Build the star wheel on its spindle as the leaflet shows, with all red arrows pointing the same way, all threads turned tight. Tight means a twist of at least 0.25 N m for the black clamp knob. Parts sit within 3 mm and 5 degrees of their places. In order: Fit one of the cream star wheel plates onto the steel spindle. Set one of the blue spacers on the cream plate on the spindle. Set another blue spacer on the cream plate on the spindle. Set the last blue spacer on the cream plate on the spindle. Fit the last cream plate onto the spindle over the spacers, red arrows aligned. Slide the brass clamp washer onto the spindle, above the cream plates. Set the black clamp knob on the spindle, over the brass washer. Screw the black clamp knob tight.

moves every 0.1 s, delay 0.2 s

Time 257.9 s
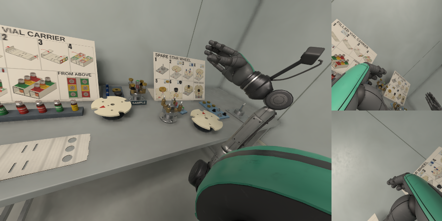C532 R536503344403486518521471593096t515488623i521606624m504606625r487607622l472604602e556600299 L421519266586499551550519416096t515512623i521394624m504394625r487393622l472396602e425599194 E454522

hold
R501497499 L501497499
R501492498e503493496 L501491499e498490492
R502484498e505486492 L502483498501500501500e498481486
R502477497501500501500e505478489 L502476497e500472483
R502474498e506476491 L502473498e499470486
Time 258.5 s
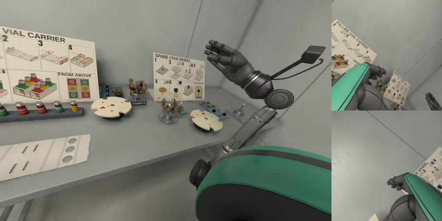C532 R536503345403486517521471593096t515488623i521606624m504606625r487607622l472604602e557600300 L421518266586499551550519416096t515512623i521394624m504394625r487393622l472396602e423598192 E454522

R501473499e506474494 L501473500e499469488
R500474501e506474495 L500474501e500470490
R500476501e504476493 L499477500e502472491
R500477500e503477492 L500477499e503473492
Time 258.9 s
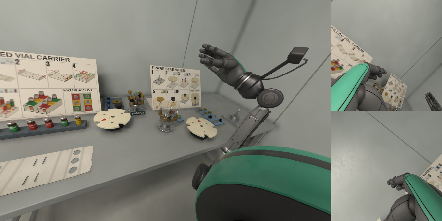C530 R531504349403485517520470593096t515488623i521606624m504606625r487607622l472604602e554601302 L417519270586499552551520416096t515512623i521394624m504394625r487393622l472396602e418597191 E454522

R500480499e501478491 L500480500e505474493
R500480500e501478491 L500480500e504474493
R500479501e502478492 L499479501e504474493
R499478501e503477493 L499479500e503473494
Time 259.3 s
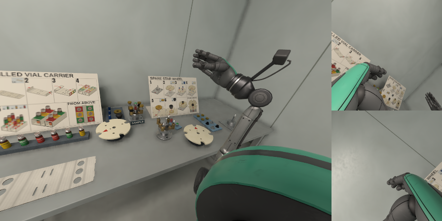C528 R527506353402485516520470593096t515488623i521606624m504606625r487607622l472604602e551603303 L413521273585499552551520416096t515512623i521394624m504394625r487393622l472396602e416598192 E454522

R499478500e503477494 L500478500e503473494
R499479500e503477494 L500478501e502474494
R500480501e503478494 L499479501e502474494
R499480501e503478494 L499480501e502475494
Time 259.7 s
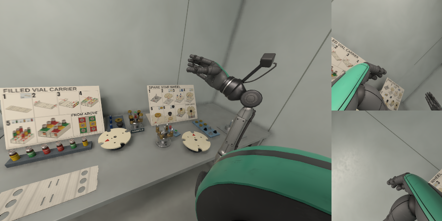C526 R523508356402485516520470593096t515488623i521606624m504606625r487607622l472604602e549605304 L409523277585499552551520417096t515512623i521394624m504394625r487393622l472396602e414598193 E454522

R499481501500500499500e503478494 L499482501499500499500e503476494
R499485501e502480490 L499485501e505478493
R499491501e502487490 L499491500e504484493
R499496501499500500500e502494494 L499497500e502492495
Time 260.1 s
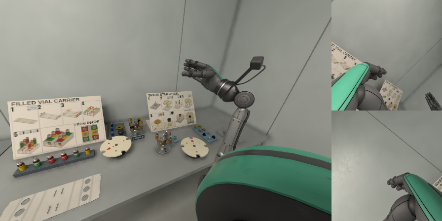C525 R519510360402486516519470593096t515488623i521606624m504606625r487607622l472604602e547606304 L406526280585499552552519416096t515512623i521394624m504394625r487393622l472396602e412598193 E454522

R499500500
hold
hold
hold
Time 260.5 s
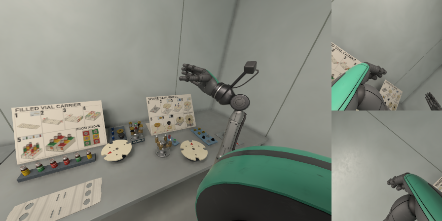C525 R518512360402486516519471594096t515488623i521606624m504606625r487607622l472604602e547607303 L405528280585499552552518416096t515512623i521394624m504394625r487393622l472396602e412598192 E454522

hold
B503497493
B509492479
B518484461
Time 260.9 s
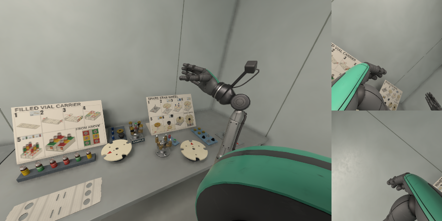C525 R518512360402486516519471594096t515488623i521606624m504606625r487607622l472604602e547607304 L405528280585499553552519417096t515512623i521394624m504394625r487393622l472396602e412598193 E454522

B525477446
B529472435
B531469428
B532468427
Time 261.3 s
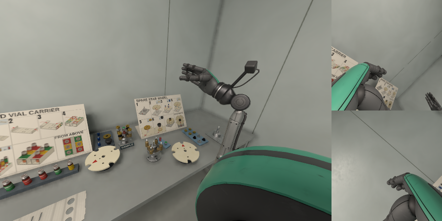C525 R518512360402486516519471594096t515488623i521606624m504606625r487607622l472604602e547607303 L405528280585499553552518417096t515512623i521394624m504394625r487393622l472396602e413598193 E454522

B530470431
B526475441
B520481454
B513489471
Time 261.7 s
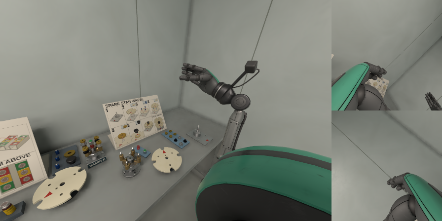C525 R518512360402486516519471594096t515488623i521606624m504606625r487607622l472604602e547607302 L405528280585499552552518416096t515512623i521394624m504394625r487393622l472396602e412598192 E454522

hold
hold
hold
hold
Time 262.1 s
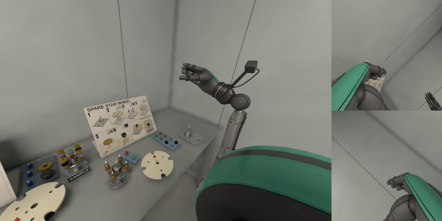C525 R518512360402486516519471594096t515488623i521606624m504606625r487607622l472604602e547607303 L405528280585499552552518416096t515512623i521394624m504394625r487393622l472396602e412598192 E454522

hold
hold
hold
hold
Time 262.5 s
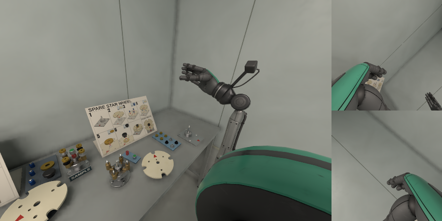C525 R518512360402486516519471594096t515488623i521606624m504606625r487607622l472604602e547607303 L405528280585499553552518416096t515512623i521394624m504394625r487393622l472396602e412598192 E454522

hold
R499501500500500499500
R495505503502500495500
R488512505504499488500
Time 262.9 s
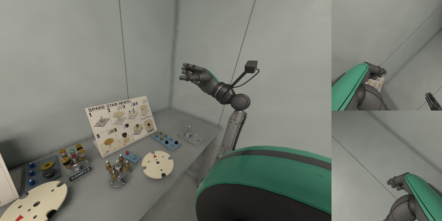C525 R518512360402486516519471594096t515488623i521606624m504606625r487607622l472604602e547607303 L405528280585499553552519417096t515512623i521394624m504394625r487393622l472396602e412598193 E454522

R481519507506498481500
R475529508509496474500e527496498
R472539510511494469500e533494497
R470549511513492464500e537491497
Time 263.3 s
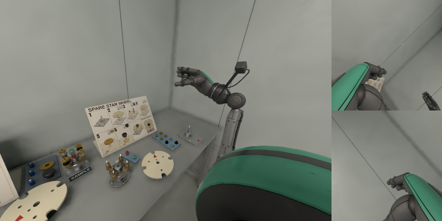C525 R511520363401509513508460591096t515488623i521606624m504606625r487607622l472604602e553606303 L405528280585499552552519417096t515512623i521394624m504394625r487393622l472396602e412598193 E454522

R471558510515489461500e538487497
R474565508516485460500e539484497
R480571506516482461500e538482498
R487574503516480463500e535480499
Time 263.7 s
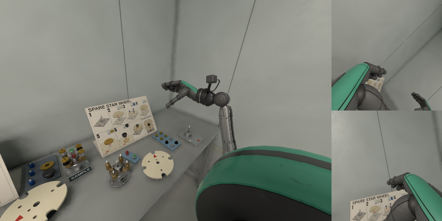C525 R500545366417555505470448580096t515488623i521606624m504606625r487607622l472604602e568602301 L405528280585499553552519417096t515512623i521394624m504394625r487393622l472396602e412598192 E454522

R493573501515478465500e532478500 L500500500
R499568499513478469500e528477501
R504562497511478474500e523478501
R507554495508480479500e518482501
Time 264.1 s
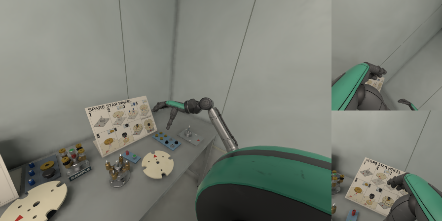C525 R498575367452587500427459554096t515488623i521606624m504606625r487607622l472604602e581593301 L405528280585499553552519417096t515512623i521394624m504394625r487393622l472396602e412598192 E454522

R507542495506484484500e513484502
R506530497504488488500e509488503
R504517498503493493500e505493502
hold
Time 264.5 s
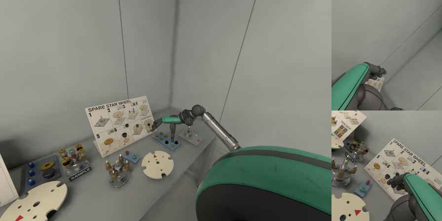C525 R501594365474597500408475531096t515488623i521606624m504606625r487607622l472604602e587587302 L405528280585499553552519417096t515512623i521394624m504394625r487393622l472396602e412598192 E454522

R501501499
hold
hold
hold
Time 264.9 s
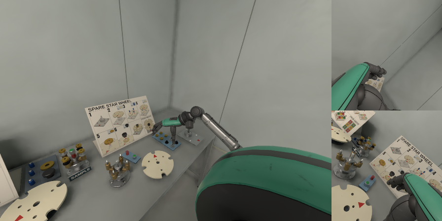C525 R502596365476597501407477529096t515488623i521606624m504606625r487607622l472604602e587586302 L405527280585499552552519417096t515512623i521394624m504394625r487393622l472396602e412598193 E454522

Rm500499500
Ri498500500m500485500r500492501l500499501
Ri496500500m500453485r500462496l502480507
Ri495500500m501445465r502437471l505448498
Rm502457453r502446450l507437471
Ri498500500m502481464r502472451l505458452
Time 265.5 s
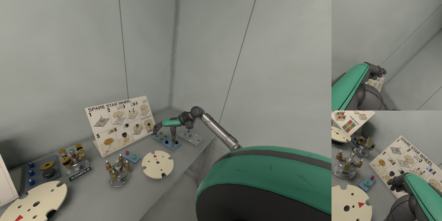C525 R502596365476597501407477529086t515488623i518605624m504574619r487582621l473593607e587586302 L405527280585499552552519417096t515512623i521394624m504394625r487393622l472396602e412598192 E454522

Rr501495472
Rm501499494l501500484
Rm500500498r500501497l501500498
R499498500497500499500t500505501i500496501r500500498l500500497
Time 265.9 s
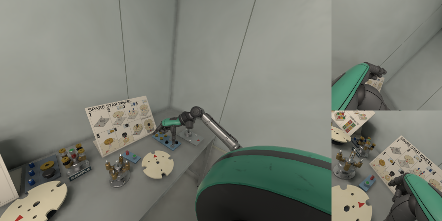C525 R502596365476597501407477529071t515488623i516605624m506543576r490540568l478539563e587586302 L405527280585499552552519416096t515512623i521394624m504394625r487393622l472396602e412598192 E454522

R499496501492499497500
R498504502485499494500i500496501
R497522503480499492500
R498538503480500493500
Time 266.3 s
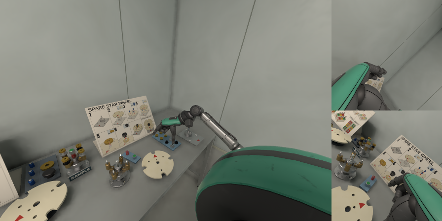C525 R502595365479598494406482530065t515492624i516601625m506544575r490540566l478539560e587582307 L405527280585499553552519417096t515512623i521394624m504394625r487393622l472396602e412598193 E454522

R499545502485500495500
R500541500492500497500
R500533500
R500521500
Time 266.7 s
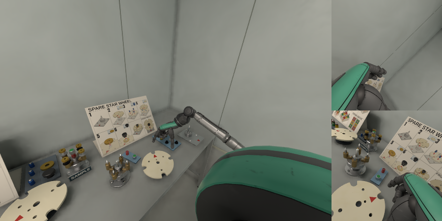C525 R502610365488595470405498532064t515493624i516601625m506544575r490540566l478539559e584580311 L405528280585499553552518417096t515512623i521394624m504394625r487393622l472396602e412598192 E454522

R500509500500500500500e501500499
hold
hold
hold
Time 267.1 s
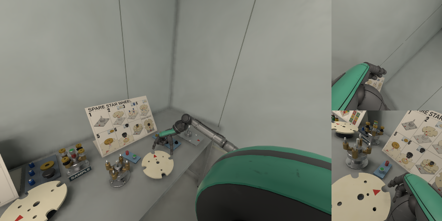C525 R502617365488594468405499532064t515493624i516601625m506544575r490540566l478539559e584580311 L405527280585499553552519417096t515512623i521394624m504394625r487393622l472396602e412598192 E454522

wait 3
R500499500
hold
hold
R499506499500501500500
R499512497
R499514496
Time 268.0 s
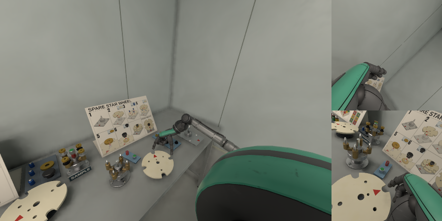C525 R501617365488594469405499532064t515493624i516601625m506544575r490540566l478539559e584581311 L405527280585499552552519417096t515512623i521394624m504394625r487393622l472396602e412598192 E454522

R499512496
R498511496
R498511496
R499510496
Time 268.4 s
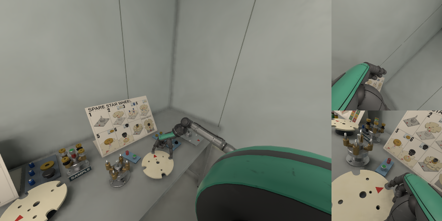C525 R501622363488594469405499533064t515493624i516601625m506544575r490540566l478539559e584583309 L405527280585499552552519416096t515512623i521394624m504394625r487393622l472396602e412598192 E454522

R499509497
R499505498
Ri499500500
R500500500
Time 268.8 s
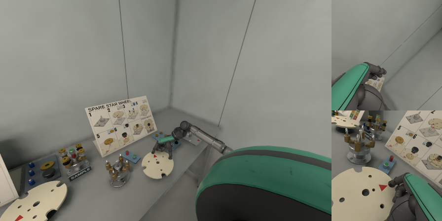C525 R500626362488594469405499533064t515493624i516601625m506544575r490540566l478539559e583584308 L405527280585499552552519416096t515512623i521394624m504394625r487393622l472396602e412598192 E454522

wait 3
Rt500504500i500496500
Rt500507500i500494500
hold
Rt500506500i500495500
Rt500507500i500494500
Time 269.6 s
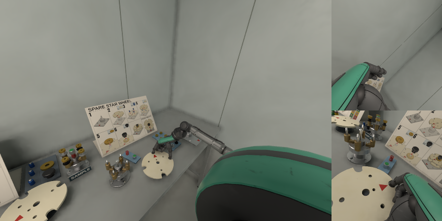C525 R500626362488594469405499533056t515499624i515595625m506544575r490540566l478539559e583584308 L405527280585499552552519417096t515512623i521394624m504394625r487393622l472396602e412598192 E454522

Rt500502500i500499500
Rt501519501i501483501m500500498r500500499l501500499
Rt502536497i503465498m500500497r500500497l501500497
R500498499t503549491i504452492m500500497
R501490499500500499500i504453491m500500497r500500497
R502481500500502499500t504548490i504453490m500500497r500500497l501501497
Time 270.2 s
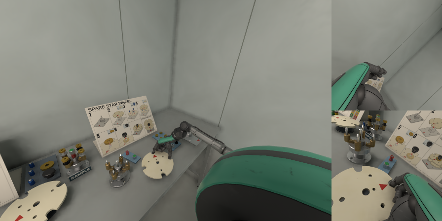C525 R500626362488594469405499533049t515503624i515591625m506544572r490540564l479539558e584584308 L405527280585499552552519416096t515512623i521394624m504394625r487393622l472396602e412598192 E454522

R507472506500509499500m500500497
R513469511499517500500m500500497r500500497
R519470516499524500500m500500497r500501497l500500498
R522475518500529500500
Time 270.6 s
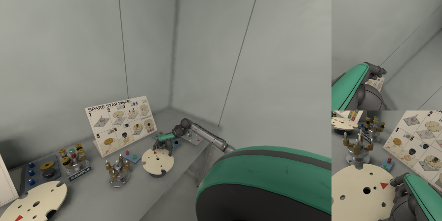C525 R502618364487594470408500540046t515506624i514590624m506544569r490540561l479540555e587582307 L405527280585499552552519416096t515512623i521394624m504394625r487393622l472396602e412598192 E454522

R522481519500532500500m500500497r500501498l500500498
R521485519500532500500
R521487519500532500500
R521488519500532500500m500501498r500501499l500501499
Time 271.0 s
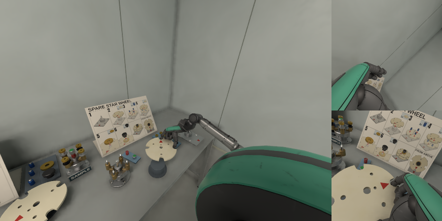C525 R510609371476594477431500573046t515506624i514590624m506544565r490541558l479540553e591583301 L405527280585499552552519416096t515512623i521394624m504394625r487393622l472396602e412598192 E454522

R521490518500532500500
R520492518500532500500
R520493518500532500500t503545490r499501499l500501499
R519493518500532500500
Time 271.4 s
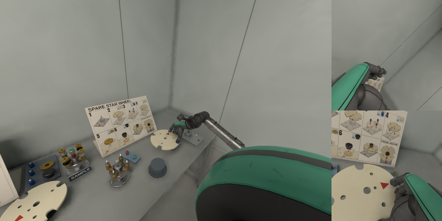C525 R518605379468594490469500595046t515506624i514590624m506545563r490542557l478541551e592584297 L405527280585499552552519416096t515512623i521394624m504394625r487393622l472396602e412598192 E454522

R519494517500532500500e498498505
R518495517500532500500e497496509
R518496518500532500500e495495512
R518497518500533500500e493494516
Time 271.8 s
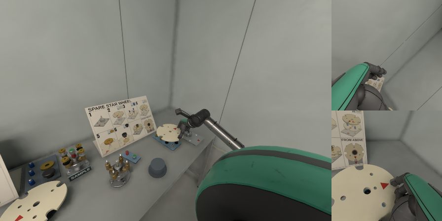C525 R526603387467594505514500599046t514506624i514589624m506545563r490542556l478542551e591584298 L405527280585499552552519416096t515512623i521394624m504394625r487393622l472396602e412598192 E454522

R519497518500533500500e493491518
R519498518500532500500
R518498518500532500500
R517500518500532500500
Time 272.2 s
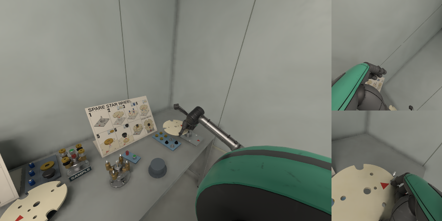C525 R534602395473594519556500583046t514506624i514589624m506545563r490542556l478542551e588581305 L405528280585499553552519417096t515512623i521394624m504394625r487393622l472396602e412598192 E454522

R518500518500532500500
R518502519500532500500
R518503519500531500500e479488524
R517505518500529500500
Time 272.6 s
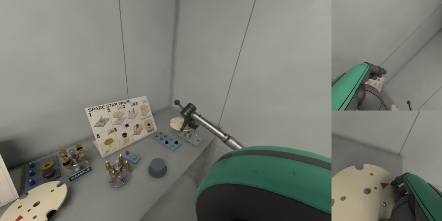C525 R541602403483594529586500551046t514506624i514589624m506545563r490542556l478542551e582577315 L405528280585499553552519417096t515512623i521394624m504394625r487393622l472396602e412598192 E454522

R515506516501526499500
R512509514500521500500
R509513510500515500500
R506515507501509500500
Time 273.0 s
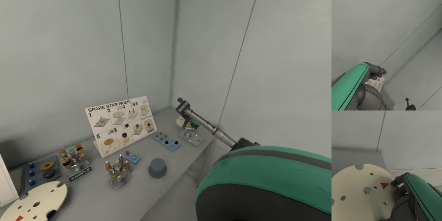C525 R549605410496594533599499514046t514506624i514589624m506545563r490542556l478542551e572576322 L405528280585499553552519417096t515512623i521394624m504394625r487393622l472396602e412598192 E454522

R502511503
R501504501501501500500
hold
R500499499
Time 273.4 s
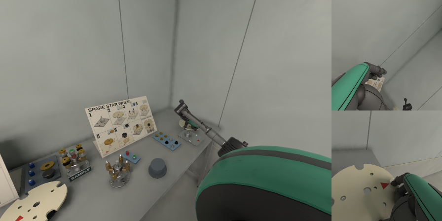C525 R551610413500594533600499503046t514506624i514589624m506545563r490542556l478542551e568578323 L405528280585499553552519416096t515512623i521394624m504394625r487393622l472396602e412598192 E454522

hold
R500502501500499501500
R500507503500499502500
R500511503500498503500
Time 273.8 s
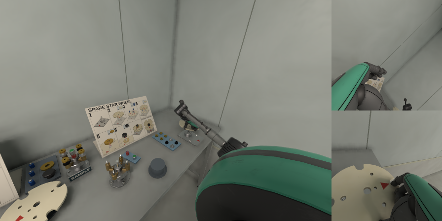C525 R551610413500594533600500502046t514506624i514589624m506545563r490542556l478542551e568578323 L405528280585499553552519416096t515512623i521394624m504394625r487393622l472396602e412598192 E454522

R500510503
R501508502500499501500
R500505501
R500505500
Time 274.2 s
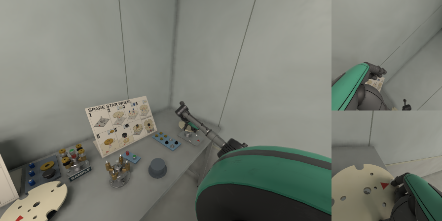C525 R551615414496594533600503505046t514506624i514589624m506545563r490542556l478542551e568579323 L405528280585499552552519416096t515512623i521394624m504394625r487393622l472396602e412598192 E454522

R500505499
R500504499
hold
hold
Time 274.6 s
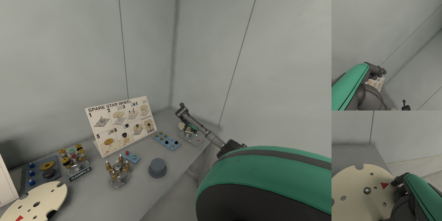C525 R551617414496595532600503505046t514506624i514589624m506545563r490542556l478542551e567580322 L405528280585499552552519416096t515512623i521394624m504394625r487393622l472396602e412598192 E454522

hold
R501501501
R502503503499501501500
R502504502
R501504501500500500500
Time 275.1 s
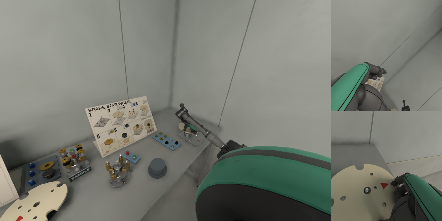C525 R551618415496595532600503505046t514506624i514589624m506545563r490542556l478542551e567580323 L405528280585499553552519417096t515512623i521394624m504394625r487393622l472396602e412598192 E454522

R500503500
R500502501
R500502501
R499502500
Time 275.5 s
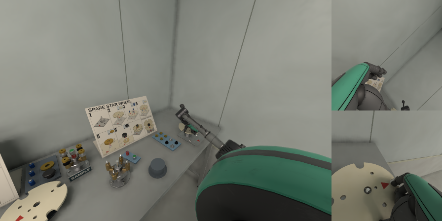C525 R551619415495595532600503504046t514506624i514589624m506545563r490542556l478542551e566580323 L405528280585499552552519417096t515512623i521394624m504394625r487393622l472396602e412598193 E454522

R499501499t506545490i505455492r500501500
R500501498
hold
R502501500
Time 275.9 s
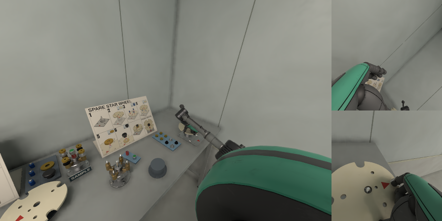C525 R551620415495595532600503504045t514506624i514589624m506545563r490543556l478542551e566581323 L405528280585499552552519417096t515512623i521394624m504394625r487393622l472396602e412598192 E454522

hold
R502501501
R501501502
hold
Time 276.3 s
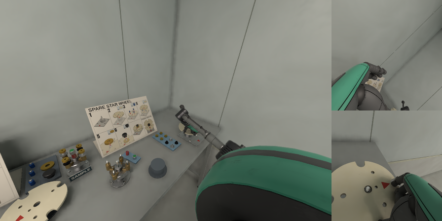C525 R551620415495595532600503505045t515506624i514588624m506545563r490543556l478542551e567581322 L405528280585499552552519417096t515512623i521394624m504394625r487393622l472396602e412598193 E454522

R501501501
R501501500
R501501500
hold
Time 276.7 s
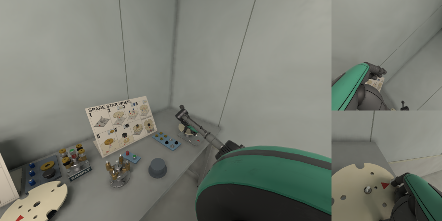C525 R551621415495595532600503505046t514506624i513588624m506545563r490543556l478542551e566581322 L405528280585499552552519417096t515512623i521394624m504394625r487393622l472396602e412598193 E454522

hold
hold
R501504500
R501509500
